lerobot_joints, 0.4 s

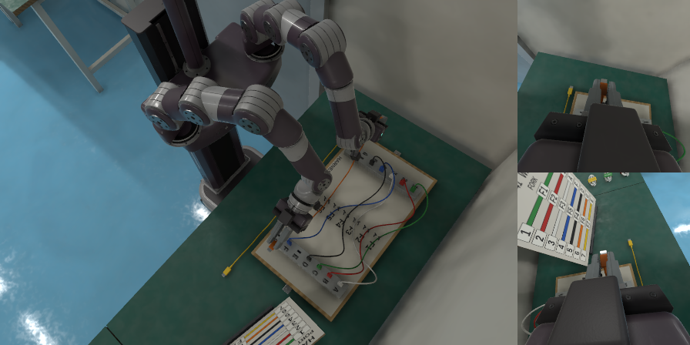R joints -16 55 5 96 120 -63 -25, 473 -253 224, -1 -80 -60, -100 3 -2, 15. L joints -15 54 6 96 119 -62 -24, 474 255 225, 0 80 -60, 100 1 3, 15. Torso joints 826. Base. Camera 713 -429 1305, -35 26 -90, 75 66 -10
{"right_j1.pos": -15.5, "right_j2.pos": 54.6, "right_j3.pos": 5.0, "right_j4.pos": 96.0, "right_j5.pos": 120.1, "right_j6.pos": -63.1, "right_j7.pos": -24.5, "right_grip.pos": 16, "left_j1.pos": -15.4, "left_j2.pos": 53.5, "left_j3.pos": 6.3, "left_j4.pos": 96.1, "left_j5.pos": 119.2, "left_j6.pos": -62.5, "left_j7.pos": -24.2, "left_grip.pos": 16, "t1.pos": 825.7, "forward.pos": 0.0, "left.pos": 0.0, "turn_left.pos": 0.0}

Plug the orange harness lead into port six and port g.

{"right_j1.pos": -16.5, "right_j2.pos": 52.7, "right_j3.pos": 10.1, "right_j4.pos": 97.5, "right_j5.pos": 120.1, "right_j6.pos": -57.6, "right_j7.pos": 15.0, "right_grip.pos": 0, "left_j1.pos": -15.7, "left_j2.pos": 54.9, "left_j3.pos": 9.5, "left_j4.pos": 92.5, "left_j5.pos": 120.7, "left_j6.pos": -59.1, "left_j7.pos": 11.6, "left_grip.pos": 0, "t1.pos": 825.8, "forward.pos": -0.2, "left.pos": 0.0, "turn_left.pos": 0.0}
